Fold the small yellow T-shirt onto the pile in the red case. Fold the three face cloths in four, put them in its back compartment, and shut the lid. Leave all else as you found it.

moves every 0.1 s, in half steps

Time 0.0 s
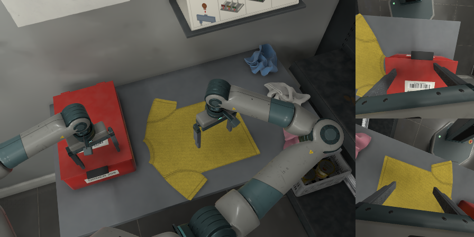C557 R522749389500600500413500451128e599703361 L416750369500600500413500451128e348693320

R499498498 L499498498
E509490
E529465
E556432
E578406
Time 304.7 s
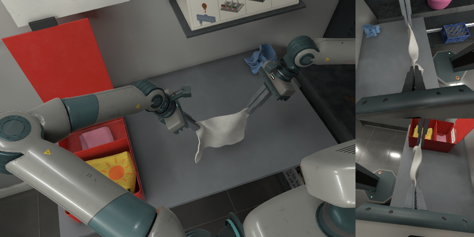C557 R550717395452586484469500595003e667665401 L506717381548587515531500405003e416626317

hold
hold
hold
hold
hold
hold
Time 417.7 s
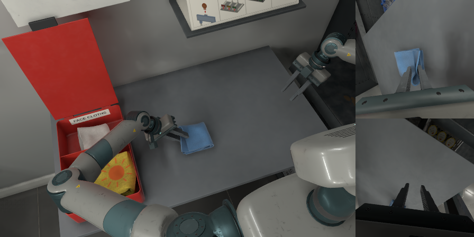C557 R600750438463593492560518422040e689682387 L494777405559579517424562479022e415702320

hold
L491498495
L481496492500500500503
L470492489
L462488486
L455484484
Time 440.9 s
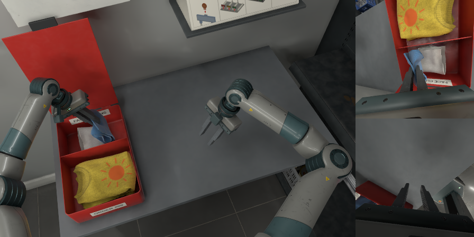C557 R514751388463592492562518423040e603712343 L408746406534593511411536471010e367700316

L489526494501500496500
L485530493
L485532493
L484530492501498496500
L484528492502498494500
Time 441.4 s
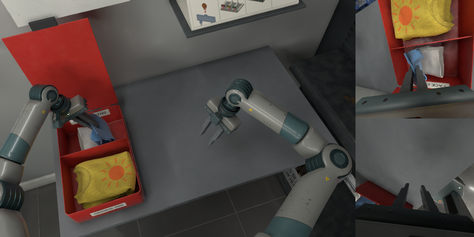C557 R514751388463592492562518424040e603712343 L405752405536593512412537471010e363704315

L482528492502500492500
L482528492502500492500
L480526491502500494500
L480526491501500496500
L478526489501500496500
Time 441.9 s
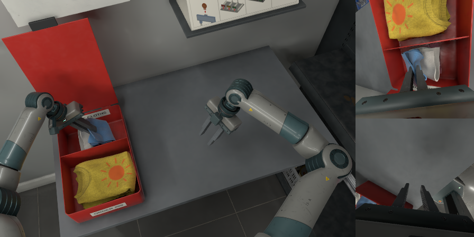C557 R514751388463592492562518424040e603712342 L401759404539591513413541472010e359709312

L476524490
L476524490
L478526491
L480528491501500498500
L482528492
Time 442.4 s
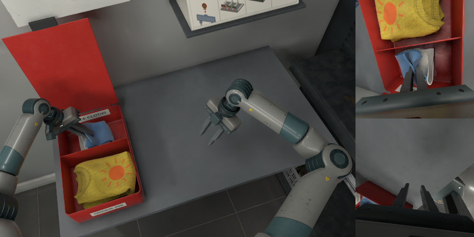C557 R514751388463592492562518423040e603712342 L396765402540591513414542472010e356713310

L484522492
L490518492
L494510494
hold
L499500497
hold
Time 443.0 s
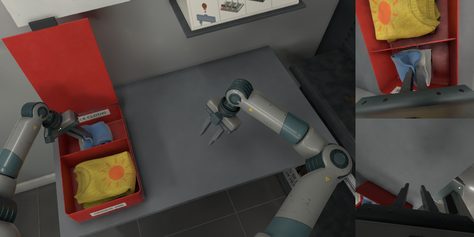C557 R514751388463593492562518423040e603712342 L394768401540591513414542472010e354715308

hold
hold
L495490496499500502511
L491484495498500506520
L487482494497500510500
L485486493496500511510
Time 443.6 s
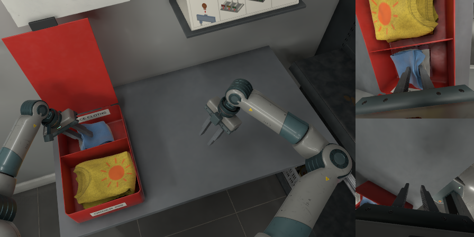C557 R514751388463593492562518423040e603712342 L393766401537592512412539471040e355713309

L484490492496500511500
L484492492496500511509
L484496492496500511500
L484498492496500511500
L484496492496500511500
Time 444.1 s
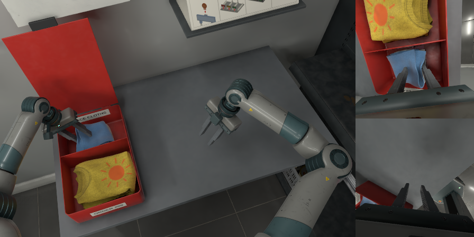C557 R514751388463593492562518424040e603712342 L390765400529595509409530470049e356710310

L484494491496500511503
L484494491496500511500
L484496491498500512500
L486498491498500512500
L486498491496500511500
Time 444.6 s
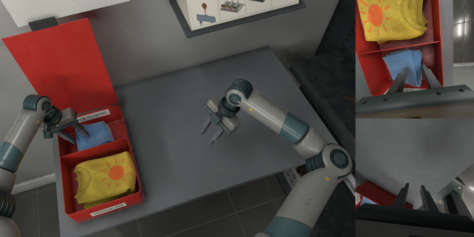C557 R514751388463593492562518423040e603712342 L387764399521598507407522470052e357708310

L484498491496500511500
L484496491496500511503
hold
hold
hold
hold
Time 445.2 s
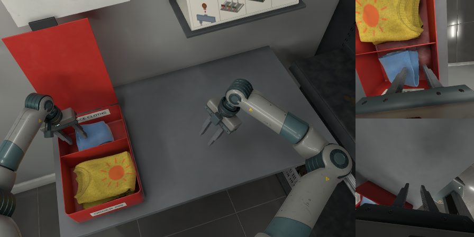C557 R514751388463593492562518423040e603712342 L384764398515599505406516469055e357706311

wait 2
L493486496499500502500
L489474494498500506500
L487454494498500508500
L492444493497500510503
L499436497497500510500
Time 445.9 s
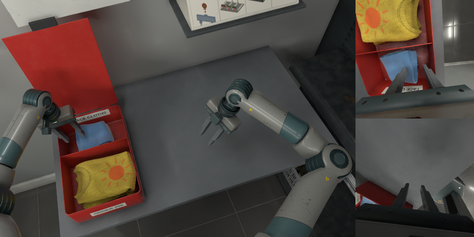C557 R514751388463593492562518424040e603712342 L383760397512599504406512469056e359702311

L508436502497500510500
L518436508497500510500
L525440513497500510500
L527450513
L523464512499500504500
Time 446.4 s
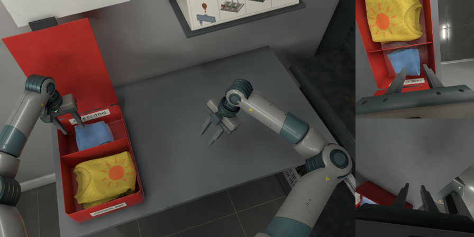C557 R514751388463593492562518423040e603712342 L387746400505600501405505469058e367693316

L515478505
L506490500499500502500
hold
hold
hold
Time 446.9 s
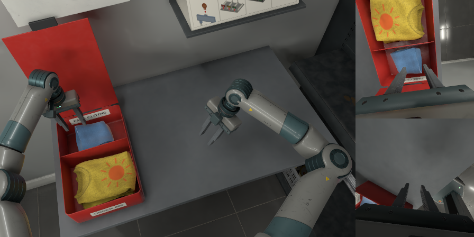C557 R514751388463593492562518424040e603712343 L389743401503600501405503469058e371691317

E500491
E500468
E500437
E500414
E500411
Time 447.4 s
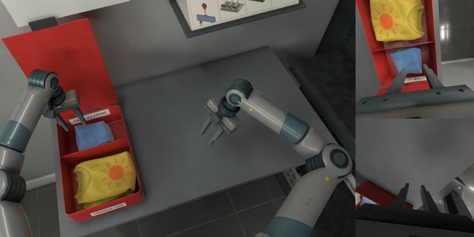C557 R514751388463593492562518423040e603712343 L389743401503600501405503469058e370691317

E500432
hold
hold
hold
hold
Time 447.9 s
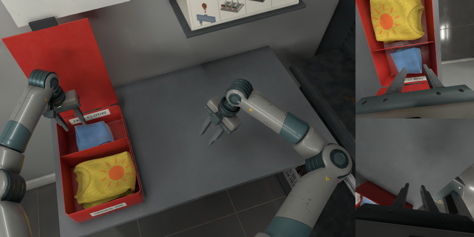C557 R514751388463593492562518423040e603712343 L389743401503600501405503469058e370691317

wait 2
L499498496502500501504
R492492504498504506500 L504494489504500501500
R484484510494508513503 L509488480506500502504
R472476520491514520500 L517476468510500503500
R462470525487518525500 L522466459513500504504
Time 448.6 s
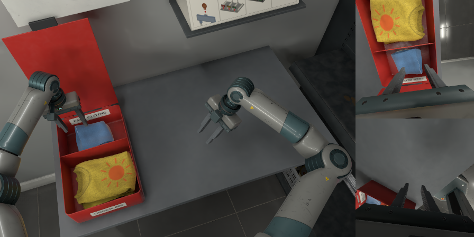C557 R513749389459591491559519421043e603712343 L390742399502600503405503469066e366691315

R454466531486520529500 L526458454513500506500
R449462534486520531500 L524454453513500506503
R446460537487520534500 L524448459513500506500e473468472
R443458538487520534504 L523442463513500504504
R441458539485522533500 L519438466513500504500
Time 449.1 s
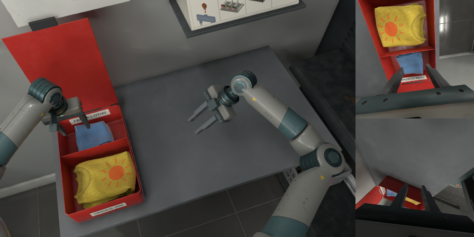C557 R502741398437577489541521411047e600715345 L395732390497599515405501469077e357685307

R441456539486522531500 L519434468513500506504
R438454541486522531500 L515432473515500507500
R436452542487522532500 L516428478516500508504
R431450545487522534500 L513422481521500507500
R424448545487520532504 L511412485527500509504
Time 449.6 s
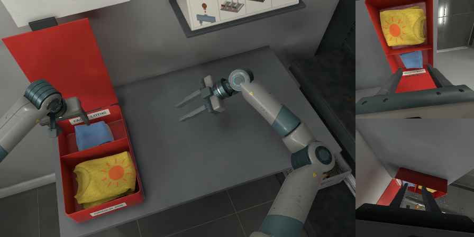C557 R489732407419559493521518404047e594719349 L399717385491596526405500469085e354677303

R420442545487520532500 L513400487529500507500
R414438545486520531500 L514390490530500510504
R411436547485522533500 L513384492529500509500
R410438550485522533500 L513380494530500510503
R409440552487522532500 L512376496530500510500
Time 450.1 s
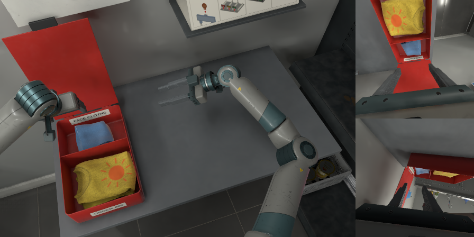C557 R471719418408538501503510401051e584722355 L402694383485587546405500469096e354665297

R409444554487522532503 L511374497530500510504
R410448557487520532500 L510376501530500510500
R413454560488520530500 L507378504530500510503
R417462565489518526500 L504380512533500509500
R421468569491516522500 L500382519535500509504
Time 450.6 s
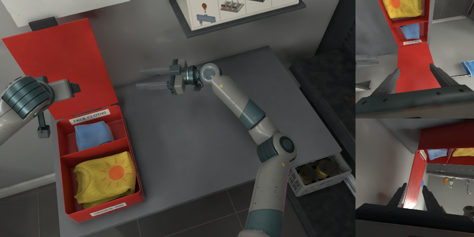C557 R452709431402518512488499401054e569725361 L404668384479573565405500469103e358654292

R421472573491514520500 L495384528534500511500
R423476574492514518503 L491388535534500511500
R436482565495512515500 L491406533529500509500
R452488550496510511500 L493428527523500507500
R474492527 L496458513515500505500
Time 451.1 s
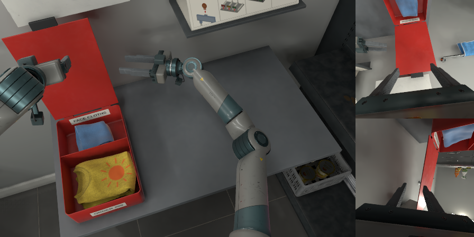C557 R438705445402507519481492402057e550725365 L403648391475557578405500469107e361647290

hold
hold
hold
R499498497
hold
hold
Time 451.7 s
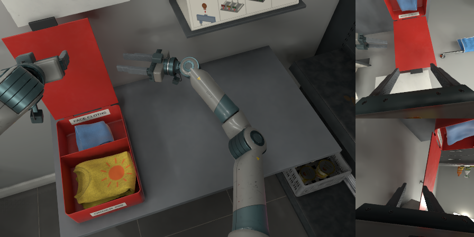C557 R436705447402505521479491403057e548725366 L403644392474552581405500469107e361647290

L501498498
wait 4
R499496496
hold
hold
R499496497
hold
hold
R493498496
R485498493500500500497
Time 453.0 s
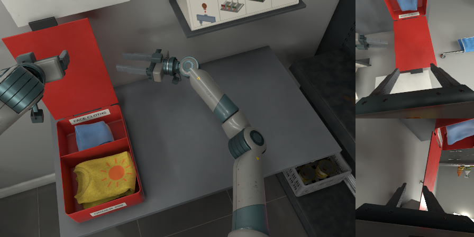C557 R435705447402505521479491403057e548725366 L403644392474553581405500469107e361647290

R473498491
R466496489
R460496487
R461496485
R461498485
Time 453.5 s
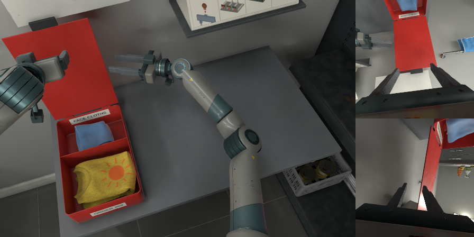C557 R427704445402505520479491403054e544724366 L403644392474553581405500469107e361647290

R461498483
R461498483
R464498482500500500496
R464498480
R467498479500500500496
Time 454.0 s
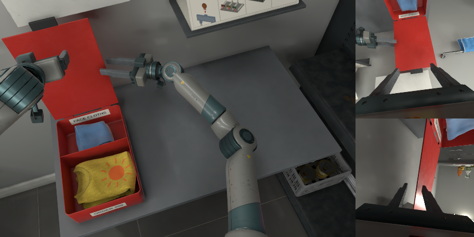C557 R419705442402505520479491403046e540724367 L403644392474553581405500469107e361647290

R471496480502500501500
R480496483504500501496
R489496488
R496498492502500501496
hold
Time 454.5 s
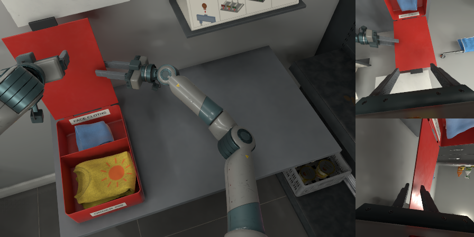C557 R416704440402504520479492402038e539724367 L403644392474553581405500469107e361647290

R501498498500500500496
hold
R501496498500500500496
R501496496
R501496496500500500496
